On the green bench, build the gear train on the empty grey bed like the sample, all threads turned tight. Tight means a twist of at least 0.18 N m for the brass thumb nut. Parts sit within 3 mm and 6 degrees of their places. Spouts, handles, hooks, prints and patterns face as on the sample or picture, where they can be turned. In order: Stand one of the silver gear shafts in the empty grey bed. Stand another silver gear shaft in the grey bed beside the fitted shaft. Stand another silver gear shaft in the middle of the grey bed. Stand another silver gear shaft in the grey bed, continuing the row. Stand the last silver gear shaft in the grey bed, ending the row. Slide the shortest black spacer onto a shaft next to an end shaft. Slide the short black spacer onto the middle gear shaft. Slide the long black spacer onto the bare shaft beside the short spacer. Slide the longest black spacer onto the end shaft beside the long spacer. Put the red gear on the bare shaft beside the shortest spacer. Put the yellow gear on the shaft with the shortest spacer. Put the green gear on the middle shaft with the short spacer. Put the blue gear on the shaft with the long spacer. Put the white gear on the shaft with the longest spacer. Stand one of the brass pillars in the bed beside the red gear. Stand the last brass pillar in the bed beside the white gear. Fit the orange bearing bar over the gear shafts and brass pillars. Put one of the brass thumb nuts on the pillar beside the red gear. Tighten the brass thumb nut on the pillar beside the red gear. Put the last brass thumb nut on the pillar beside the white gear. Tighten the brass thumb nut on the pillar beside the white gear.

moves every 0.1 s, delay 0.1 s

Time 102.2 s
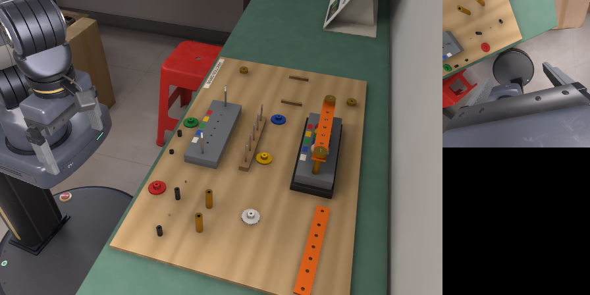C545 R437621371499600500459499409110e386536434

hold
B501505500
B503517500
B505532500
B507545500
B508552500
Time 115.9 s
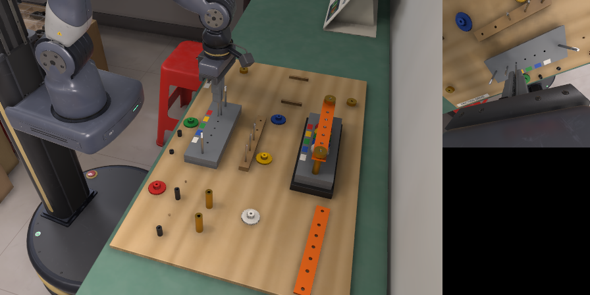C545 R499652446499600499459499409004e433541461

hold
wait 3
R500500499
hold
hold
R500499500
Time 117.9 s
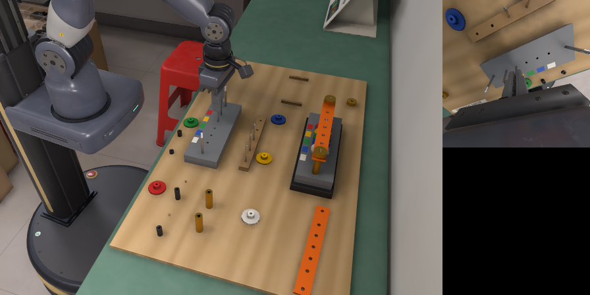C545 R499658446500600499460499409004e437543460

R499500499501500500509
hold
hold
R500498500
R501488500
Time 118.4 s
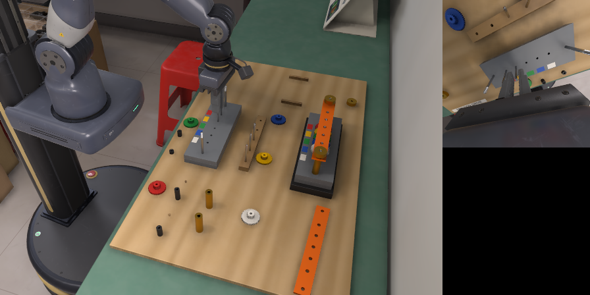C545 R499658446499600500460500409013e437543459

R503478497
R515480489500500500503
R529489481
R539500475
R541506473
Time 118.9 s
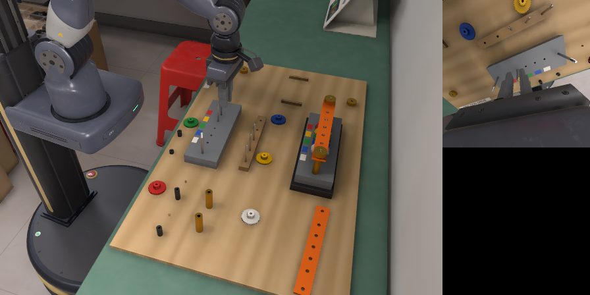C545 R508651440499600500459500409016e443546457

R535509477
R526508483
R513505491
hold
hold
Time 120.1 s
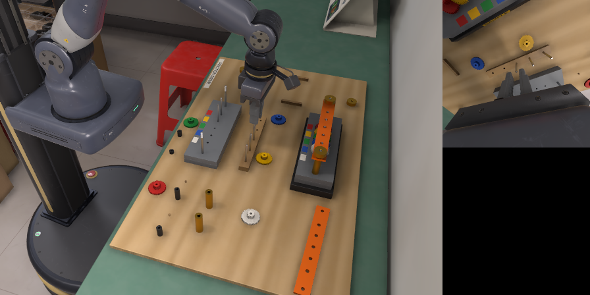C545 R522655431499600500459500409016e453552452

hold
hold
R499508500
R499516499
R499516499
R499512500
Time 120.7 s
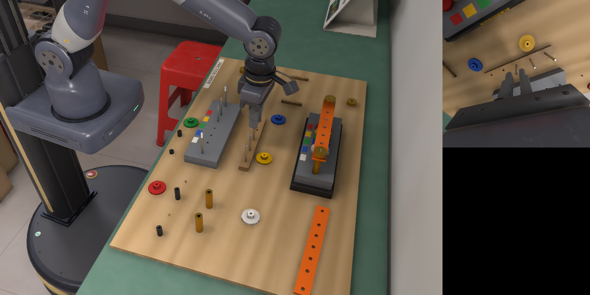C545 R522660431499600500459500409016e455554451

R499506500
hold
hold
R499500500499500500484
hold
hold
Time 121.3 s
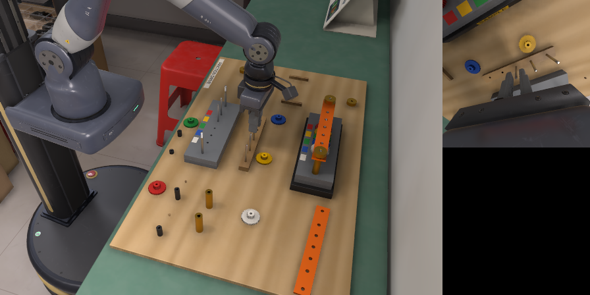C545 R522662431499600499459499409006e456554451

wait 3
R499499500
hold
hold
R499487500
R498475500
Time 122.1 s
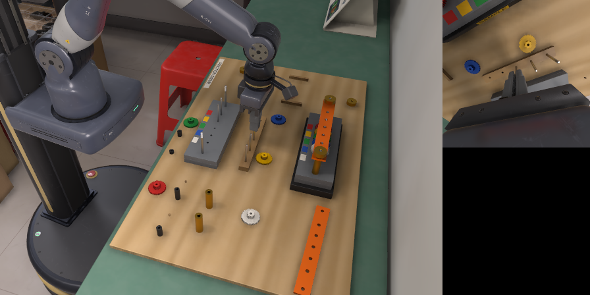C545 R522660431499600499459499409004e455554452

R493468502
R485469504
R469476509
R456486513
R452495515
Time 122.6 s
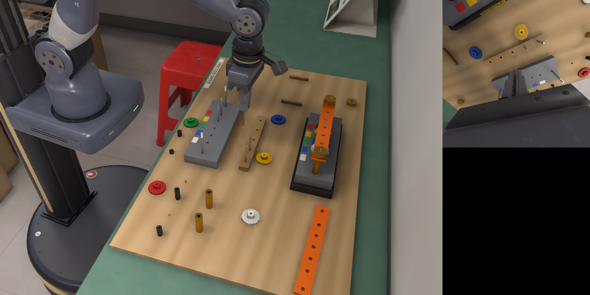C545 R510647435500600499459499409004e440545456

R456503514
R471512509
R486517503
R495512500
R498504500
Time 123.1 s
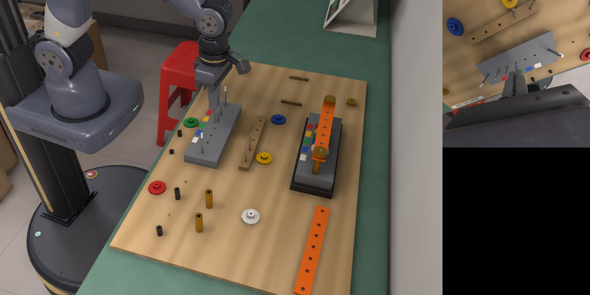C545 R497652439499600499460499409004e433541458

hold
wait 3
R500500499
R501500499
hold
hold
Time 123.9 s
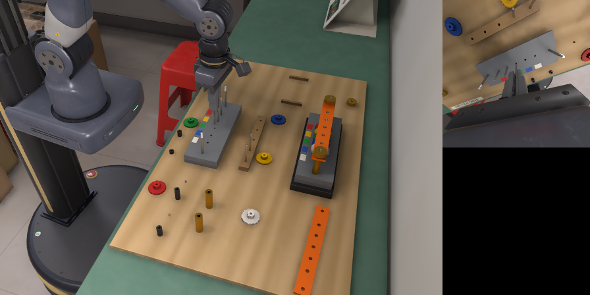C545 R497652439499600499459499409004e433542458

hold
R499504500
R499508500
R499509500
R499508499
R499508499
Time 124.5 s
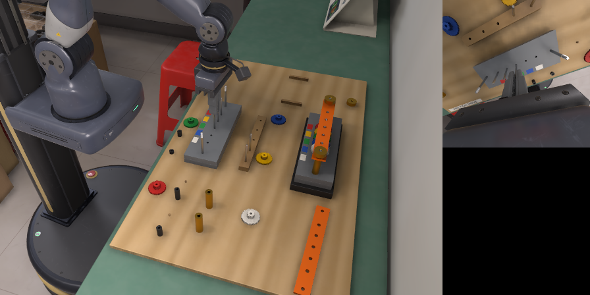C545 R497656439499600499460499409004e435542458

R499509500
R500506500
hold
hold
R499500499500500500510
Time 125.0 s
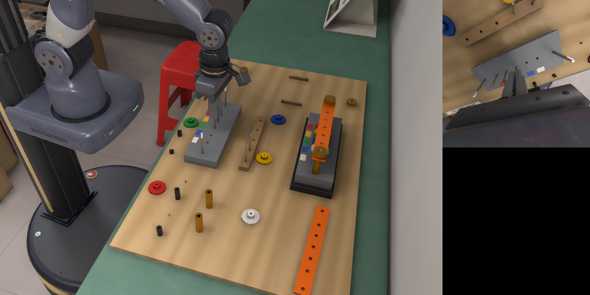C545 R497658439499600499460499409004e437543457

R499500499500500500509
hold
hold
R499497500
R500487500
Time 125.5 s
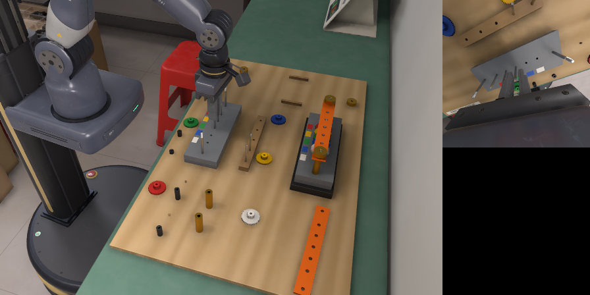C545 R497658439499600499460499409013e437543457

R504478497
R515480487500500499503
R527490477
R536500471
R540506469
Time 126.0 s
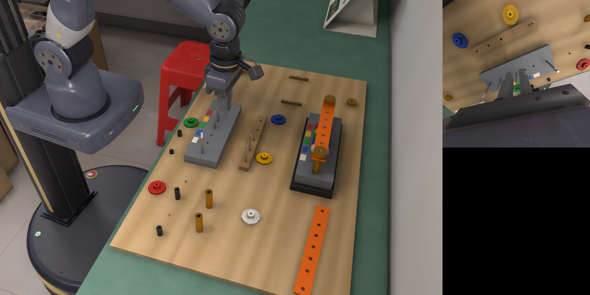C545 R508651430499600499459499409016e441546454

R533509474
R525509479
R513505489
hold
hold
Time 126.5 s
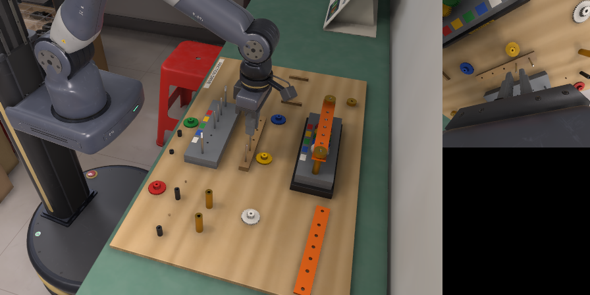C545 R519655421499600499459499409016e452552448

hold
R499499500
hold
R499504500
R499512500
R499516500
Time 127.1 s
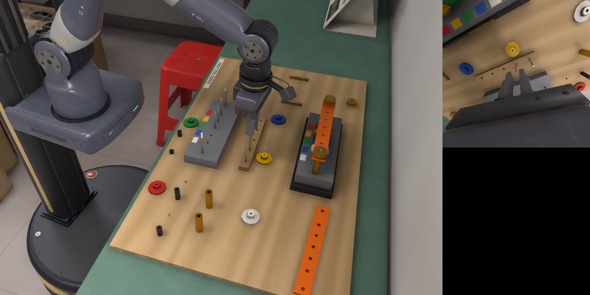C545 R519658421500600499459499409016e453553448

R499514500
R499509500
hold
hold
R499499500500500500484
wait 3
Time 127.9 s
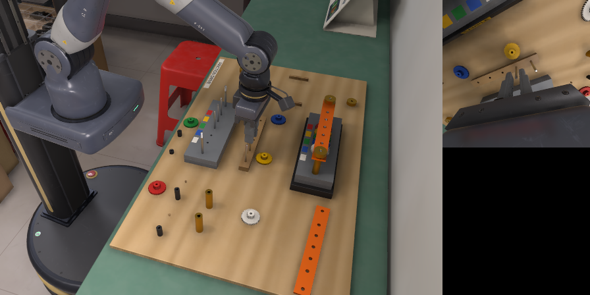C545 R519662421499600499459499409016e454554447

hold
hold
hold
hold
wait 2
R499490500
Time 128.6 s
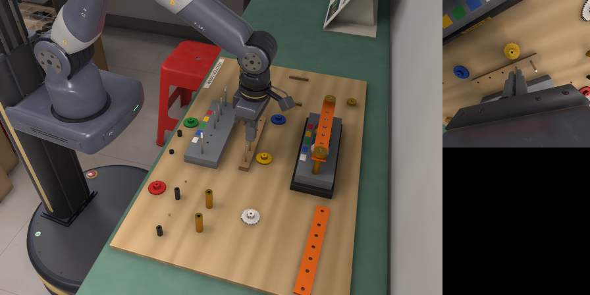C545 R519662421499600499459499409004e454554447

R498479500
R493472502
R486473506
R474478511
R462486516
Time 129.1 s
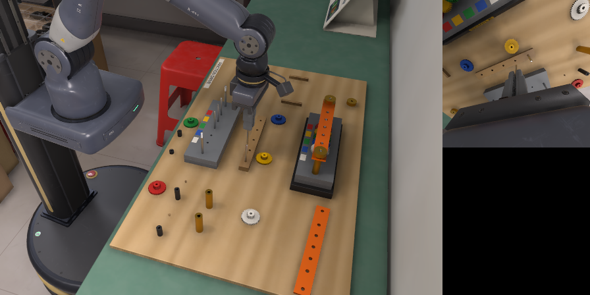C545 R515651423500600499459499409004e445548451

R457494518
R459502518
R469508513
R482511507
R493508503
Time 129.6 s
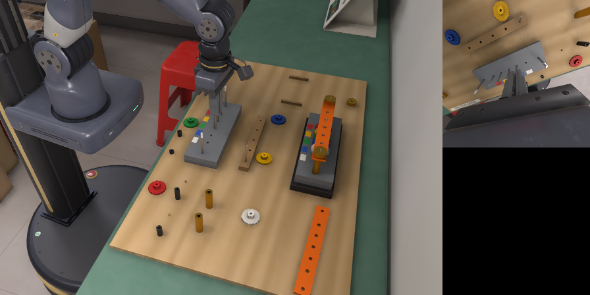C545 R496651431500600499459499409004e432541456

hold
R499500500
hold
hold
R500504500
R499508500
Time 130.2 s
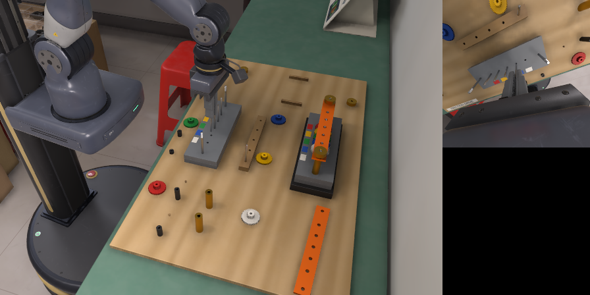C545 R495652432500600499459499409004e433542456

R499509500
R500507500
R500509500
R499509500
R499506499
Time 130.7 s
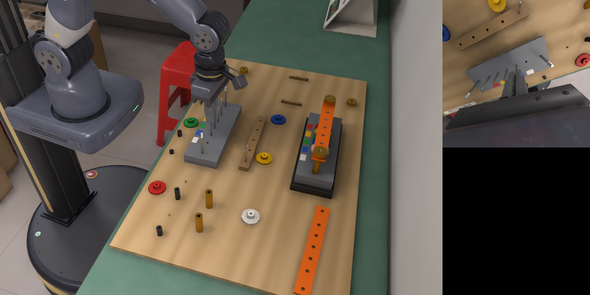C545 R495657432499600499460499409004e436543455

hold
hold
R499500500500500500510
R499500500500500500509
hold
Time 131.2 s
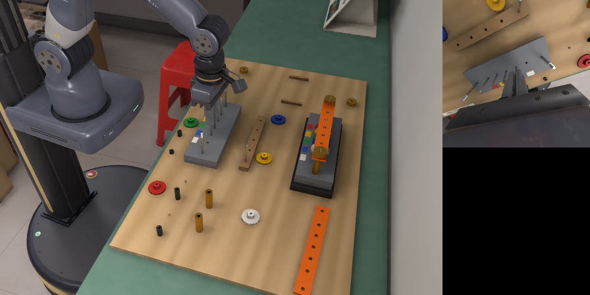C545 R495658432500600499460499409010e436543455

hold
R500497500
R501487499
R503478496
R514481485500500500503
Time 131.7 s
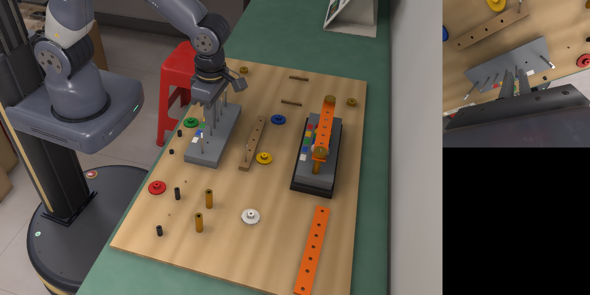C545 R495655432500600499460499409013e434542456

R527491474
R535501466
R536506464
R532508469
R524508477
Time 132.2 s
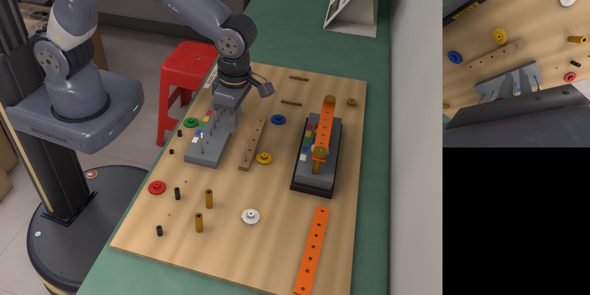C545 R511653416499600500459499409016e448550446

R512505488
R503502496
hold
R499499500
hold
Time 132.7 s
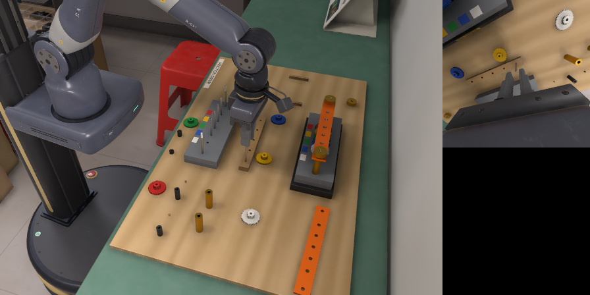C545 R516655412499600499459499409016e451553444

hold
hold
R499499501
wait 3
R499508500
R499516500
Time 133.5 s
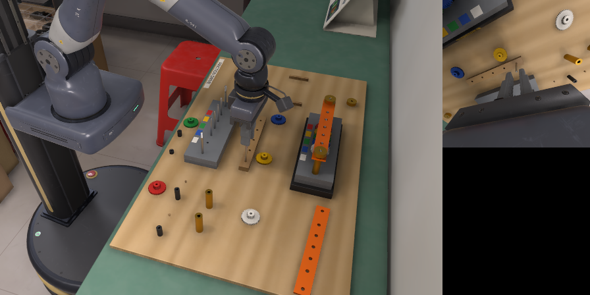C545 R516656412499600499459499409016e451553444

R498517500
R498512500
R499506499
hold
hold
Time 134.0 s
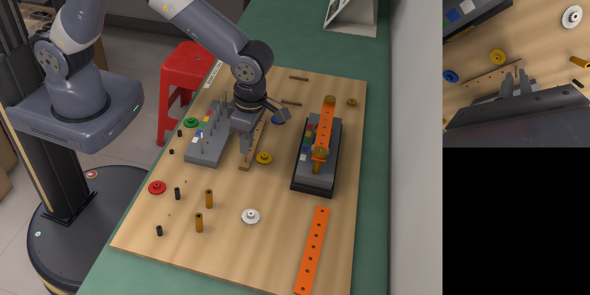C545 R516662412499600499459499409016e453555443

R499499501500500500484
hold
R499499500
hold
hold
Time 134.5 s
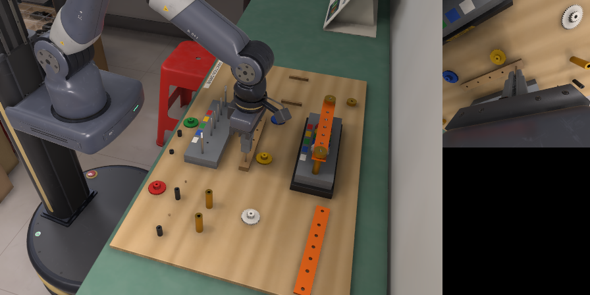C545 R516662412499600499459499409004e453555443

hold
hold
hold
R499487500
R498474501
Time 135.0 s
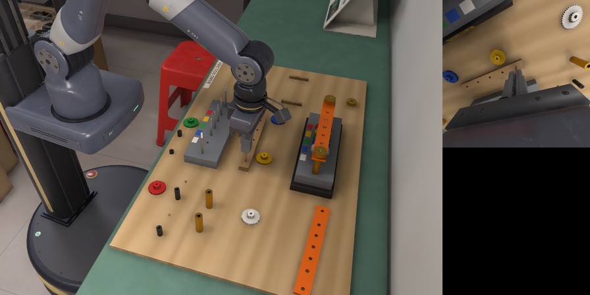C545 R516660412499600499459499409004e452554443

R493468503
R486470508
R472476516
R460485523
R455495525
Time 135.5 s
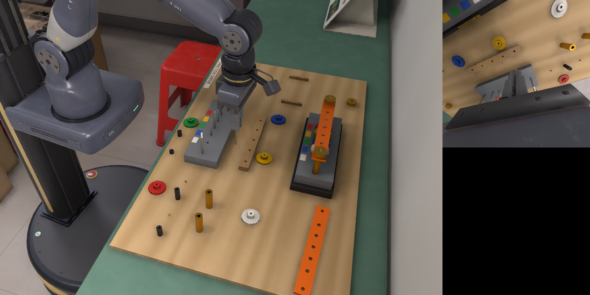C545 R505647419500600499459499409004e439545450

R460504522
R473512515
R487517507
R495512502
R499504500
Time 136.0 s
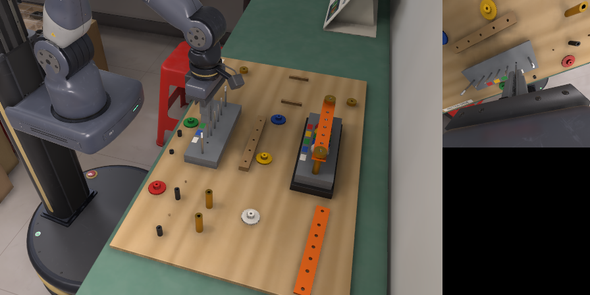C545 R492652426499600499460499409004e431541454

hold
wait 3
R499503500
R499507500
R499509500
R499509500
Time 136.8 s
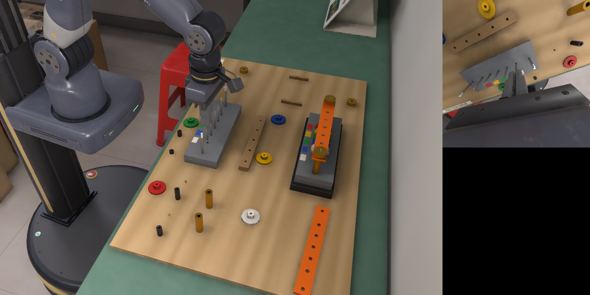C545 R492654426499600499460499409004e433542453

R500509500
R500509500
R499506500
hold
hold
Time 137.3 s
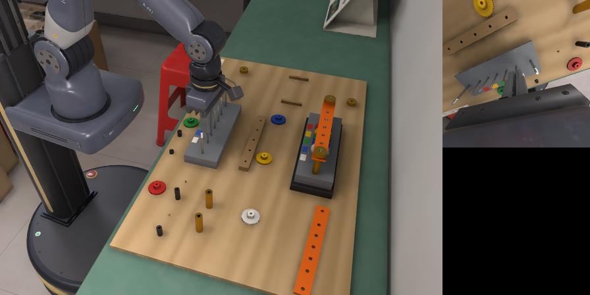C545 R492658426499600499460499409004e435543452

hold
R500499499500500500510
R500499499500500500509
hold
R499500500
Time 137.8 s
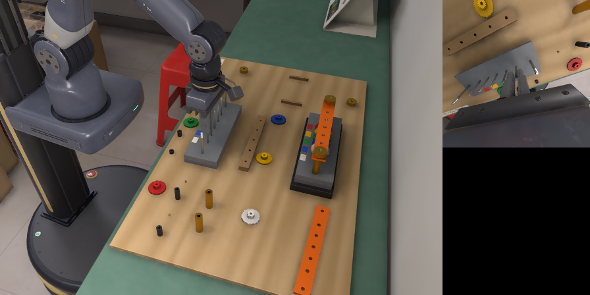C545 R492658425499600499460499409013e435543452

R499494500500500500509
R498483500500501500500
R493479499500503499500
R483485498500507500500
R476500497500510500500
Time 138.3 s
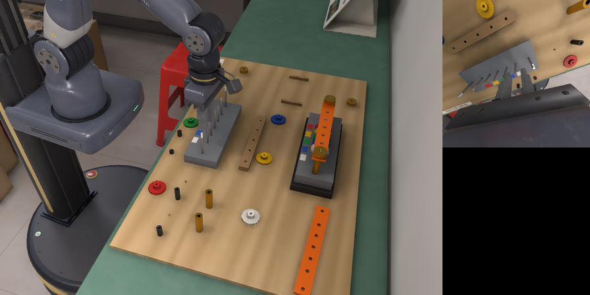C545 R489652425500600499455499411022e429541455

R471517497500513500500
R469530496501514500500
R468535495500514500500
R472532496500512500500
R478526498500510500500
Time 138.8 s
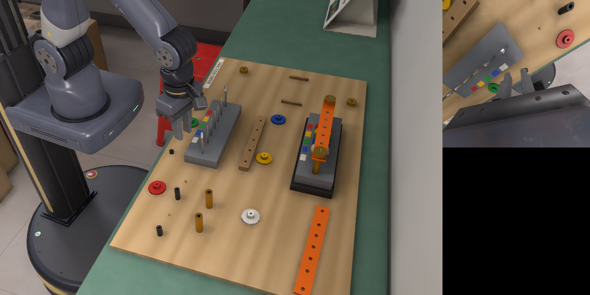C545 R474664423500600500436499423022e428541451

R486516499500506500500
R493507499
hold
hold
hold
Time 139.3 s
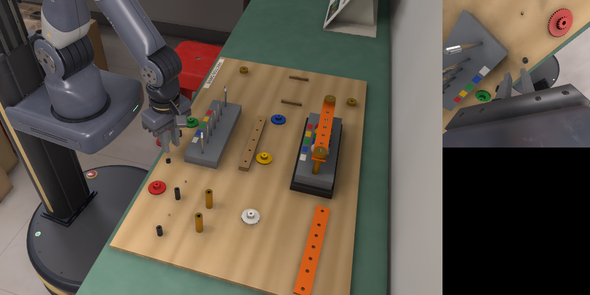C545 R469670423500600500431500428022e430542450

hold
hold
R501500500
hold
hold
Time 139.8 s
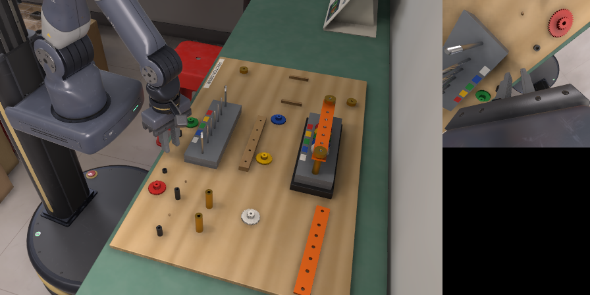C545 R470670423500600500431500428022e430542450

hold
R497497483500505500500
R494495466500510500500
R493499461500512500500
R494503465500511500500
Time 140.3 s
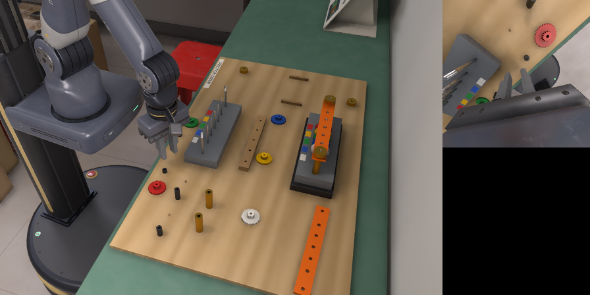C545 R468669412500600500423500437022e429543445

R496504479499507500500
hold
hold
R500499500
R500500500
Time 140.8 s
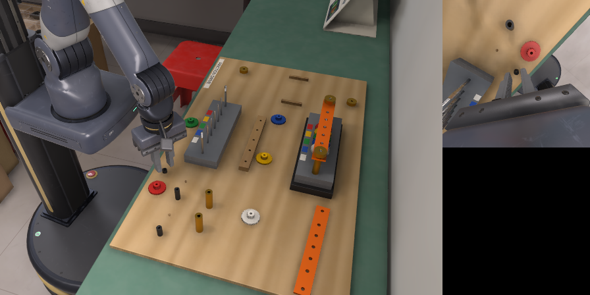C545 R467671407500600499419499441022e430544442

R499508501
R499514501
R499511501
hold
hold
